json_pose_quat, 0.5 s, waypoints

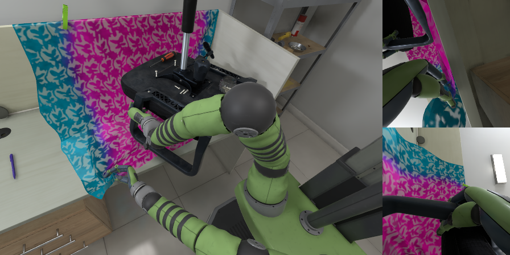R 380 -726 190, -46 -77 -44, 69 -62 36, 5, tips 18 29 149, 23 52 141, 6 46 139. L 615 -555 30, 82 -52 -21, 51 85 -11, 0, tips 19 -29 147, 23 -45 144, 8 -40 143. Camera 537 -123 785, -39 -53 -76, -87 49 11
{"right": {"position": [0.380, -0.726, 0.190], "rotation": [0.348, 0.810, 0.259, -0.395], "gripper": 0.005, "thumb": [0.018, 0.029, 0.149], "index": [0.023, 0.052, 0.141], "middle": [0.006, 0.046, 0.139]}, "left": {"position": [0.615, -0.555, 0.030], "rotation": [0.591, 0.175, 0.759, -0.208], "gripper": 0.000, "thumb": [0.019, -0.029, 0.147], "index": [0.023, -0.045, 0.144], "middle": [0.008, -0.040, 0.143]}}

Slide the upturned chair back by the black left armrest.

{"right": {"position": [0.381, -0.724, 0.202], "rotation": [0.348, 0.816, 0.253, -0.386], "gripper": 0.000, "thumb": [0.017, 0.057, 0.143], "index": [0.020, 0.037, 0.135], "middle": [0.006, 0.045, 0.138]}, "left": {"position": [0.648, -0.556, 0.032], "rotation": [0.599, 0.160, 0.760, -0.195], "thumb": [0.018, -0.068, 0.140], "index": [0.017, -0.024, 0.132], "middle": [0.005, -0.029, 0.137]}}
